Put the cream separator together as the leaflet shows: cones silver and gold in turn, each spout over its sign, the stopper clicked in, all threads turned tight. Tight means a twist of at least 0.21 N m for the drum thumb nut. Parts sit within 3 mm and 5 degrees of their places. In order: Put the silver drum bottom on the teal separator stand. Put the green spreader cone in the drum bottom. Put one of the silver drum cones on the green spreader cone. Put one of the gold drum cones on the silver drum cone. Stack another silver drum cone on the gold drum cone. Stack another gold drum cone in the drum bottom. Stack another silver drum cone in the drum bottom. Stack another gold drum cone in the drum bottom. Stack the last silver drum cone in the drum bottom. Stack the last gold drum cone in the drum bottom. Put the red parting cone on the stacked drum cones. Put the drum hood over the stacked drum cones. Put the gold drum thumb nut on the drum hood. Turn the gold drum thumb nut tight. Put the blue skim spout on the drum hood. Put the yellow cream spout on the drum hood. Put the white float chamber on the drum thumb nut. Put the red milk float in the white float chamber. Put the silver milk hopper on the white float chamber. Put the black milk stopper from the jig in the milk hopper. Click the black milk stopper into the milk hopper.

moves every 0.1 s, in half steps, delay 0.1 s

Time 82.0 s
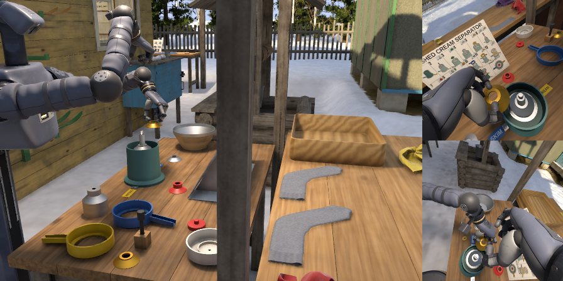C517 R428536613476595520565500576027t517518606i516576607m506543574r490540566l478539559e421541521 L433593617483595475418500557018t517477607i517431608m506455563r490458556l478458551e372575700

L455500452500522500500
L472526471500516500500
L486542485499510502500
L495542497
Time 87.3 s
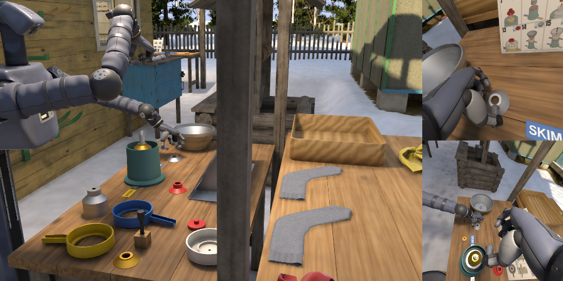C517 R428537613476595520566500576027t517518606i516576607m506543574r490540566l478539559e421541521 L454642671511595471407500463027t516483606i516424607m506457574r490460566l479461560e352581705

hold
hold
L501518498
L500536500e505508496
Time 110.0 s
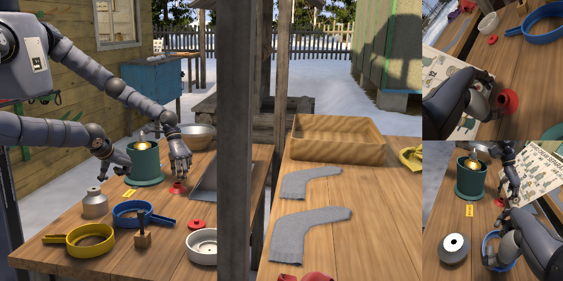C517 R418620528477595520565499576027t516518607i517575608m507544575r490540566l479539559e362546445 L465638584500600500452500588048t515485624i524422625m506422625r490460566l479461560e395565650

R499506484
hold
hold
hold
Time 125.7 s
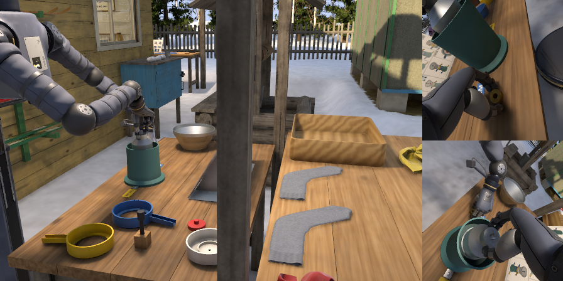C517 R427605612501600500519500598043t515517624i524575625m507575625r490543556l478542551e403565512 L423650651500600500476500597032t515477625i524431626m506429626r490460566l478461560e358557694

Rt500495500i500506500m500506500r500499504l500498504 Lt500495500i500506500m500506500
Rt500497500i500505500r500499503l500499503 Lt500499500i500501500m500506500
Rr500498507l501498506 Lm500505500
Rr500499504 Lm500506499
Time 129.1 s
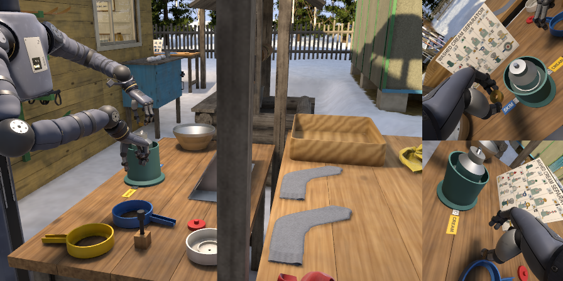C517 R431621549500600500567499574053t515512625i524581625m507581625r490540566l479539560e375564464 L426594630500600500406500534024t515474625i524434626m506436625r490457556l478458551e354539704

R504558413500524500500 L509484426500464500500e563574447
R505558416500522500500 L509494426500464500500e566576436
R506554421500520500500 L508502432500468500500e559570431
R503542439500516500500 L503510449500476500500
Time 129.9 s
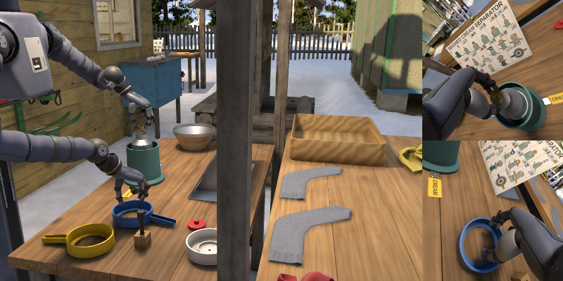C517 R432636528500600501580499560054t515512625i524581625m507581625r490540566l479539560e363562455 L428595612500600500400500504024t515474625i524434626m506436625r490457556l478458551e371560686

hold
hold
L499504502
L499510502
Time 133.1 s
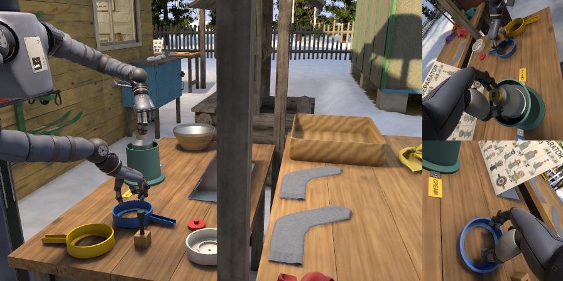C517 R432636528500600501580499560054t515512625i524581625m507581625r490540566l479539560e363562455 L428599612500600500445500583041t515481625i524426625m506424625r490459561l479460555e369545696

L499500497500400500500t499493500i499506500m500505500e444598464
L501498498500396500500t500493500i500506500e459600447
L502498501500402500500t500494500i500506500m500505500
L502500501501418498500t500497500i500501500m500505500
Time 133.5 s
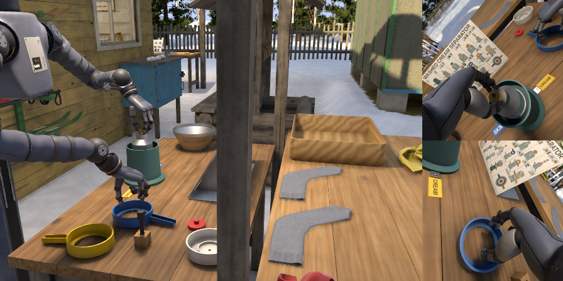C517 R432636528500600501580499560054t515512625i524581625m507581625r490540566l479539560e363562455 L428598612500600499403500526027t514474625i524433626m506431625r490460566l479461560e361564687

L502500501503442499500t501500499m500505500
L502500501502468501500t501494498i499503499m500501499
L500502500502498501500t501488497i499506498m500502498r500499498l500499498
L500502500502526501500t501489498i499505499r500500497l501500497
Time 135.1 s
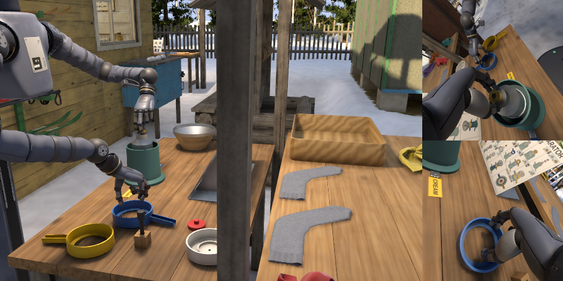C517 R432636528500600501580499560054t515512625i524581625m507581625r490540566l479539560e363562455 L428599612500600500511500599028t516474625i524432626m507431625r491460558l479461553e376552689

L499500502500464500500t499503500i500496500m500496500
L499500502500438500500t499506500i500494500m500494500r500500502l500500502
L498500499500418500500m500497500e448516520
L499498497500404500500t500503500i500498500r499499504l500499504e435554496
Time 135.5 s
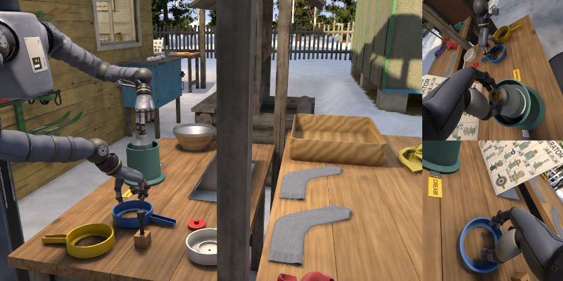C517 R432636528500600501580499560054t515512625i524581625m507581625r490540566l479539560e363562455 L428599612500600500462500592039t515480625i524426626m507426625r491460560l478461555e368553693

L499498497500396500500t500493500i500506500m500505500r499499506l501500505e430578474
L500500500500392500500t500493500i500506500
L500500500500394500500i500506500r500500503
L502498501500404500500t500495500i500506500m500505500
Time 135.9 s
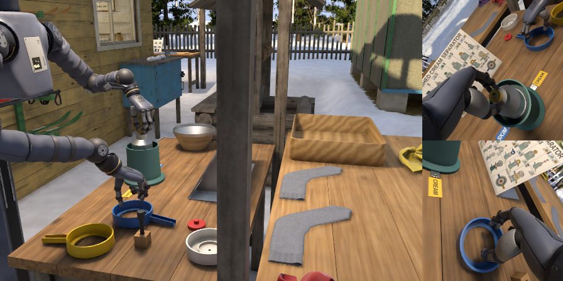C517 R432636528500600501580499560054t515512625i524581625m507581625r490540566l479539560e363562455 L428599612499600499412500548029t515474625i524431626m507430625r490460566l479461560e357567685

L501498498501420498500t500500499i500501500
L500500500503444499500m500505500
L500500500502472501500t501495499i499504499m499500500
L500500500502502501500t501489498i499507498m499501499r500500498l500500498
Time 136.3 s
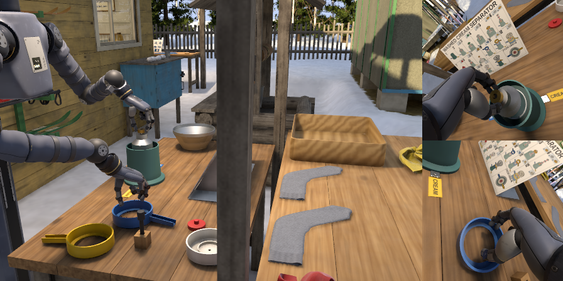C517 R432636528500600501580499560054t515512625i524581625m507581625r490540566l479539560e363562455 L428598612500600499400500507027t515475624i524432626m507434625r490460566l479461560e357576676

L500502500500530500500t501488498i499508499m500502499r500500497
L500502500500558500500t501491498i499506499m500502499l501500497
L499500502500580500500t501490498i499507498m500502499r500500497
L499502502500596500500t501489498i499508498m500503499r500500497l501499497
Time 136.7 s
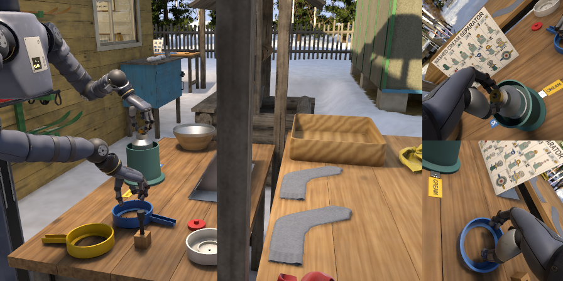C517 R432636528500600501580499560054t515512625i524581625m507581625r490540566l479539560e363562455 L428598612500600500410500544025t515473624i524433626m506433625r490460563l479461557e357568684

L500502500500604500500t501488498i499509498m500504499
L500500500499604502500t501487497r500500497l500500498
L499502502497602501500i498510497l500500498
L499502502497596501500m500505498r500499497l500500498
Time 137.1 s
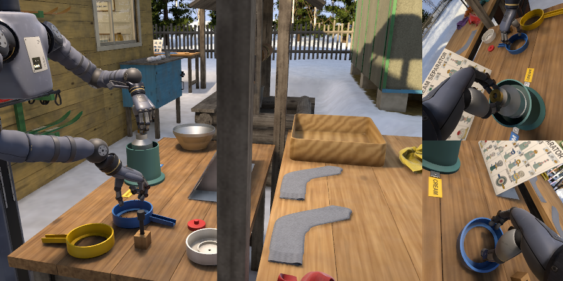C517 R432636528500600501580499560054t515512625i524581625m507581625r490540566l479539560e363562455 L428598612500600500473500596024t515472624i524432626m506433625r490460559l479460554e366557691

L499500502500586500500t501491498i499508498m500504499r500500498
L497500501500562500500t500497500i500503500m500501500r500500501l500500501
L497500501499536502500t500501500i501499500m500499500
L499500502499508502500t500502500i500498500m500498500
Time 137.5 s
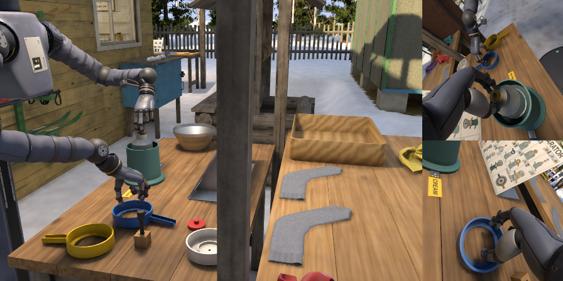C517 R432636528500600501580499560054t515512625i524581625m507581625r490540566l479539560e363562455 L428598612500600499512501599027t515474625i525431626m506432625r490460560l478460554e374556687

L499502502500482500500t500503500i500497500m500496500
L497502501500450500500t500504500i500496500m500496500
L497500501500426500500t500506500i499495500m500493500r500500502l500500502
L498498499500408500500m500497500r500500504l500500503e442526511
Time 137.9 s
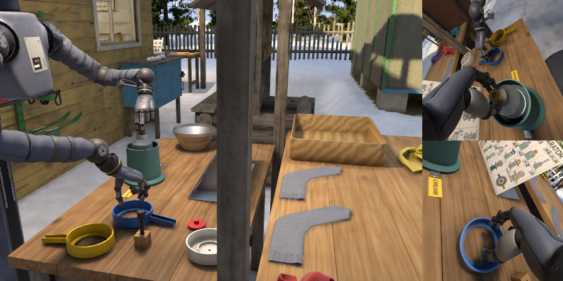C517 R432636528500600501580499560054t515512625i524581625m507581625r490540566l479539560e363562455 L428599612500600500470500596038t515479625i524426626m506426625r490460561l478460555e368556690

L499498497500398500500t500494500i499507499m500504500r500500506l501501505e434560484
L499500497500392500500t500493500m500505500e440570464
L500500500500390500500m500505500
L502498501500398500500t500494500i500501500m500505500
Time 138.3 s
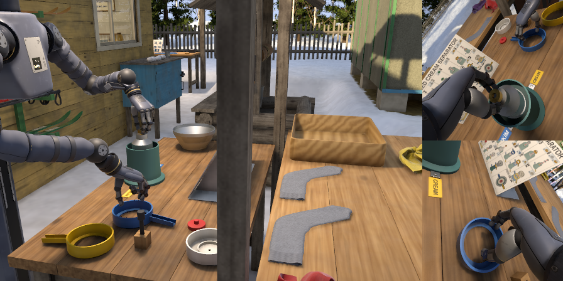C517 R432636528500600501580499560054t515512625i524581625m507581625r490540566l479539560e363562455 L428599612500600499411500546028t514474625i524431626m506431625r490460566l479461560e356569684

L502498501501410498500t501499500m500505500
L502500501503434499500t501498500i500502500m500501500
L501500498502458501500t502493498i499504499m500501499r500500499l500499499
L499500497502480501500t502487497i499506499m500503498r500500497l500500498
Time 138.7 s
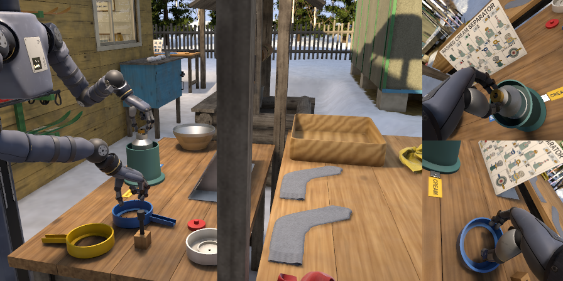C517 R432636528500600501580499560054t515512625i524581625m507581625r490540566l479539560e363562455 L428598612500600499400500505026t514473625i524431626m506433625r490460566l479461559e355579673

Lt503485496i499507498m500505498l501500497
L500500500i499508498r500500497l501500497
L500500500500500500500t503486496i499509497m500505498r500500497
Li499509498r500500497l500500497
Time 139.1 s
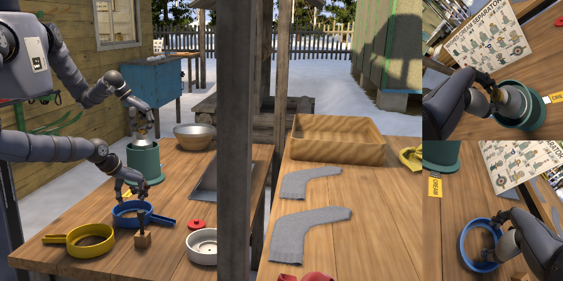C517 R432636528500600501580499560054t515512625i524581625m507581625r490540566l479539560e363562455 L428599612500600500400500504024t514472624i524432625m506434625r490460562l479461556e355579671

L500500500500510500500r500500497
L500500500500524500500
L500500500500548500500m500504499r500499497l500499498
L500500500500572500500
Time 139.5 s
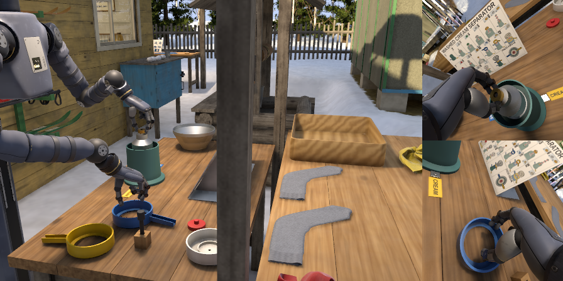C517 R432636528500600501580499560054t515512625i524581625m507581625r490540566l479539560e363562455 L428599612500600500403500523023t515471624i524431626m506435624r491460559l479461553e355576677

L500502500500592500500
L500502500499606502500t500487497i498510498r499499498l500499499
L501500503499610502500e542444538
L501500503497608501500
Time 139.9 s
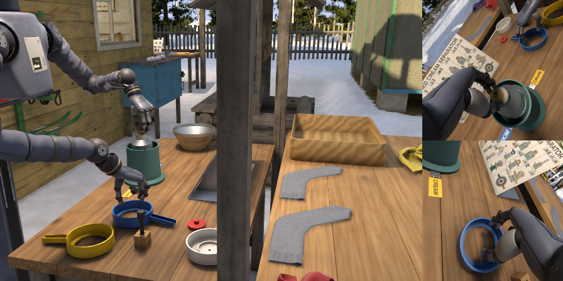C517 R432636528500600501580499560054t515512625i524581625m507581625r490540566l479539560e363562455 L428599612500600500452500588024t515472625i524432626m506435624r490458556l478459552e361563688

L500500500497600501500r500498499l500499499
L500500500500590500500t501488497i499508498m500503499r500499500
L498500499500568500500t500495499i500503499m500501500
L498500499500542500500t500501500i500499500m500499500r500501500l500501501
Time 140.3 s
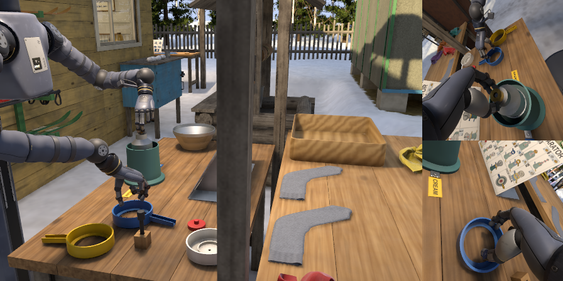C517 R432636528500600501580499560054t515512625i524581625m507581625r490540566l479539560e363562455 L428599612500600500505500600024t515472625i524431626m506435625r490458556l478458551e372559685

L497500501500512500500t500502500i500498500m500498500r500501500
L497500501500486500500t500503500i500497500m500497500
L499500502500456500500t500504500i500496500m500496500
L499500502500430500500t501507500i500495500m500492500r500501503l501501502
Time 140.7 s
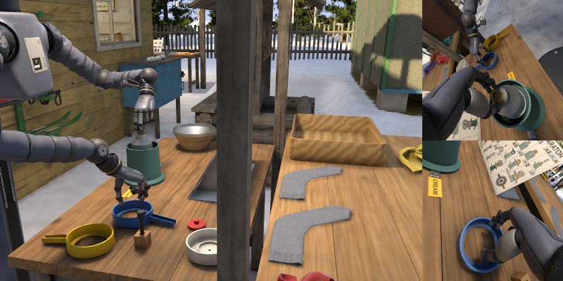C517 R432636528500600501580499560054t515512625i524581625m507581625r490540566l479539560e363562455 L428599612500600500490500599033t514476625i524427626m506430625r490459556l478459552e370560686

L499500502500410500500t501505500i500498500m500492500r500501504l501502503e442512521
L498500499500400500500t500496500i500503500m500500501r500501508l501501508e436538497
L499500497500394500500t500492500i500506500r500500507e440556474
L499500497501390498500i500506499r500500505l500500504
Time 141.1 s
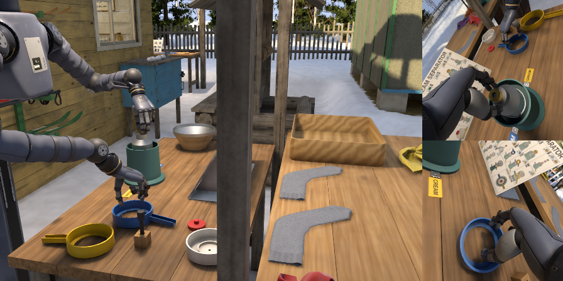C517 R432636528500600501580499560054t515512625i524581625m507581625r490540566l479539560e363562455 L428599612499600499432500573032t515475625i524429626m506428626r490460564l479461559e358566686

L501498498501396498500t500493500i500507500m500506500
L503498499500406500500t500499500i500501500m500506500
L502498501500428500500m500506499
L500500500503454499500t501495498i499503499m500501499
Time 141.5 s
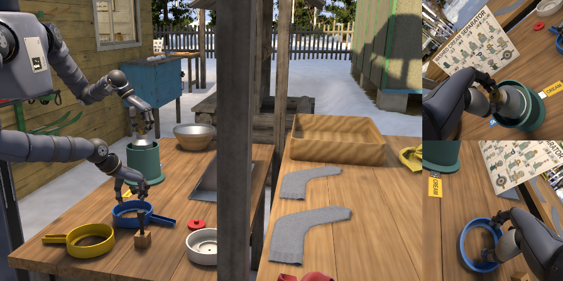C517 R432636528500600501580499560054t515512625i524581625m507581625r490540566l479539560e363562455 L428599612500600499401500511027t514474625i524431626m506434626r490460566l478461560e354578674

L500500500503484499500t501488497i499506499m500502499r500500499l501500499
L500500500502512501500t502485497i499507499m500502499r500500497l501500497
L502500501500542500500t502487497m500504499
L500500500500568500500r500500497l501500497
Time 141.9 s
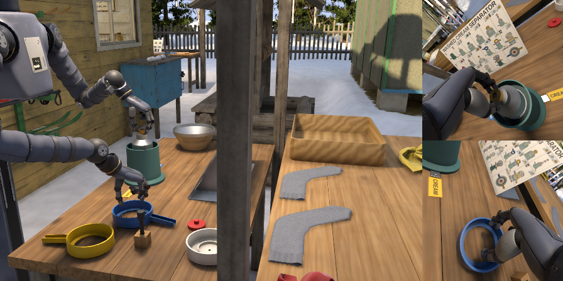C517 R432636528500600501580499560054t515512625i524581625m507581625r490540566l479539560e363562455 L428599612500600500402500520025t515472625i524431626m506433625r490460563l479461557e354577675

L499502502500590500500t501488497i499509498r500500497l501499497
L500502500500604500500t501486496m500505498e527434563
L500500500499610502500t501485496i499510497r500500497l500500498
L500500500499612502500r500500497l500500498e554458517
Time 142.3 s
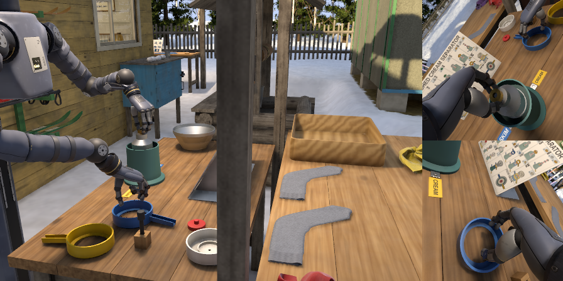C517 R432636528500600501580499560054t515512625i524581625m507581625r490540566l479539560e363562455 L428599612500600501440500580024t514472625i524432626m506433625r490460560l479460554e360564687

L500500500497606501500l500500498
L498500499497594501500t501486496i499509498
L497498501500570500500t501494499i499504500m500502500
L497500501500546500500t501500500i500499500m500499500r500500501l500500501
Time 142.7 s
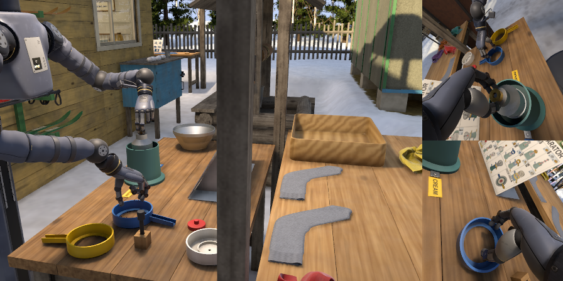C517 R433636528500600501580499560054t515512625i524581625m507581625r490540566l479539560e363562455 L428599612500600500507500600025t514472625i524431626m506433625r491460558l479460552e371561685

L499500502500516500500t501502500i500498500m500498500
L497500501500488500500t500503500i500497500m500497500
L499500502500458500500t500504500i500496500m500496500
L499500502500432500500t500507500i500495500m500493500r500500502l500500502
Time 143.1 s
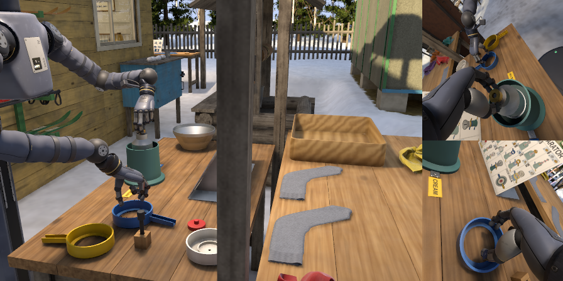C517 R432636528500600501580499560054t515512625i524581625m507581625r490540566l479539560e363562455 L428599612500600500498500600031t514475625i524428626m506430625r491460559l479460553e370561686

L500500500500412500500i500498500m500496500l500501504
L498500499500402500500t501500500i499503500m500501500r499500506e443520509
L499498497500394500500t501492500i499507500m500505500l500500504
L499498497500390500500t501492500i500507500m500505500
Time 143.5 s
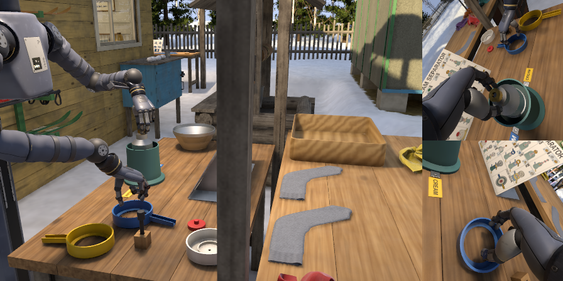C517 R432636528500600501580499560054t515512625i524581625m507581625r490540566l479539560e363562455 L428599612499600500426500567031t515475625i524430626m506429625r490460565l478461558e359565687

L501498498500394500500t500493500i500507500m500505500r500499502
L502498501501404498500i500502499m500505500
L500500500501426498500t501499499m500505500
L500500500500452500500t501496499i499505499m500501500
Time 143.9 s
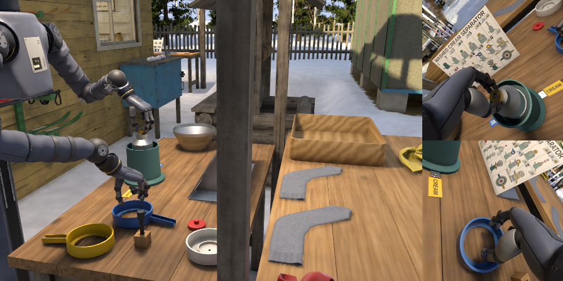C517 R432636528500600501580499560054t515512625i524581625m507581625r490540566l479539560e363562455 L428599612500600499401501511027t514474625i524432625m506434626r490460566l478461559e355577676

L500500500502482501500t502490498i499508499m500502499r500500499l501500499
L500500500502510501500t502485496i499509498m500503498r500500497l501500497
L500502500502538501500t502485496m500504498
L500502500500566500500t502485496i499509498r500500497
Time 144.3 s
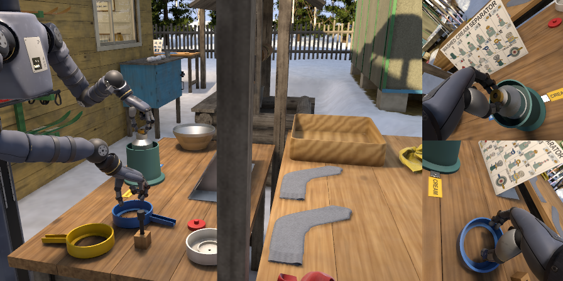C517 R432636528500600501580499560054t515512625i524581625m507581625r490540566l479539560e363562455 L428599612500600500402500519024t514473625i524433626m506434625r490460564l479461557e355576676

L500500500500588500500i499510498r500500497l501500498
L500500500500602500500t502485496m500504499l501499498
L499502502500608500500r500500497l500499498e537442542
L499502502499608502500i498511497r500500497l500500498
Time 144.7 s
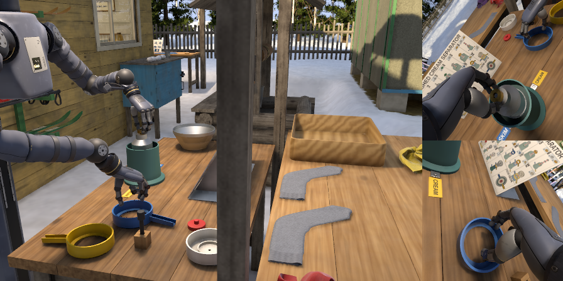C517 R432636528500600501580499560054t515512625i524581625m507581625r490540566l479539560e363562455 L428599612500600501438500579024t514472625i525433626m506434625r490460561l479460555e360563688

L500500500499604502500
L500500500497594501500m500504498r500499497l500499498
L500500500497576501500t501492498i499505499m500502499r500500499l500499499
L500500500500552500500t500499500i501500500m500499500r500500501l500500501
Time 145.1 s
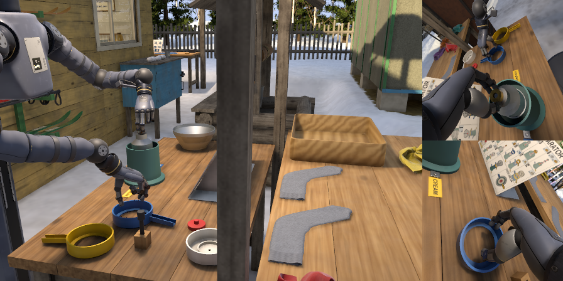C517 R432636528500600501580499560054t515512625i524581625m507581625r490540566l479539560e363562455 L428599612500600499506501600025t514473625i524432626m506434625r490460558l479459552e371559686

Lt500501500i500498500m500498500
L497500501500494500500t500503500i500497500m500497500
L497500501500464500500t500504500i500497500m500496500
L499500502502436501500t500507499i500494499m500493500r500500502l500500502
